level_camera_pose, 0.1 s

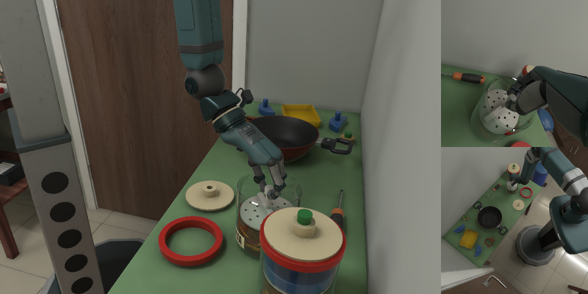R 94 399 568, 21 98 0, 59 -13 -80, 10, tips 14 33 124, 24 58 126, 6 59 124. Base. Camera 531, 0 48 88, 100 0 0
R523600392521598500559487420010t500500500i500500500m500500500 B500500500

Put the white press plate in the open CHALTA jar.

R523600392527596504551489414000t501509497i499495498m500496498
